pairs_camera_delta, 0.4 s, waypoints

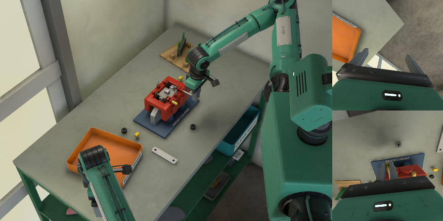R 123 -59 1766, -1 66 75, -59 61 -54, 12. L -206 280 1376, 0 67 74, -6 74 -67, 110. Base. Camera 1415, 0 -67 -74

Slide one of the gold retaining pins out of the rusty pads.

R: position x=+26 y=+13 z=-12 rotation rx=+0.2 ry=+0.0 rz=-0.4 grip=-12 | L: position x=+0 y=+0 z=+0 rotation rx=+0.1 ry=+0.0 rz=+0.0 | base forward=+0 left=+0 turn_left=+0.0
